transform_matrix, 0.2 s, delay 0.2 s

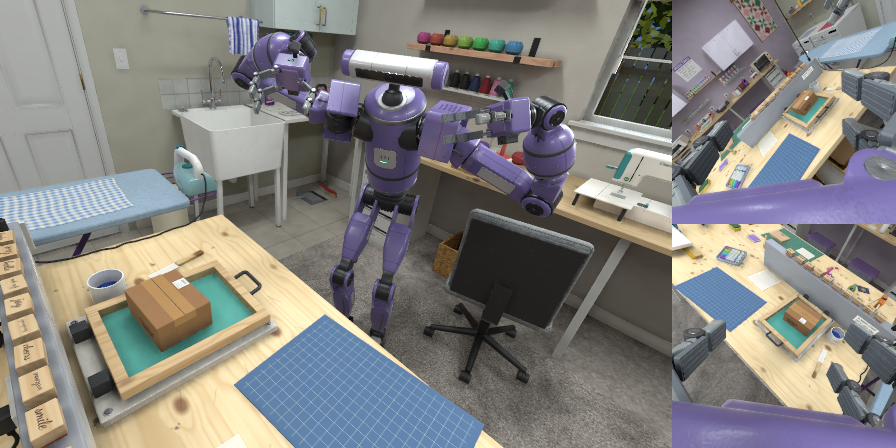R 515 -200 429, 82 17 -55, 21 -98 1, 128. L 443 246 451, 62 -78 -14, -75 -52 -40, 128. Camera 1321 286 627, -82 -30 -50, -39 92 9
right matrix: 0.532 0.213 0.819 0.515 0.125 -0.977 0.173 -0.200 0.837 0.010 -0.547 0.429; gripper: 0.128
left matrix: -0.238 -0.751 0.616 0.443 -0.354 -0.523 -0.775 0.246 0.904 -0.403 -0.142 0.451; gripper: 0.128

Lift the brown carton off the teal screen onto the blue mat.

right matrix: 0.539 0.141 0.831 0.551 0.058 -0.990 0.131 -0.220 0.840 -0.022 -0.541 0.402
left matrix: -0.239 -0.751 0.615 0.443 -0.354 -0.523 -0.776 0.246 0.904 -0.403 -0.141 0.452
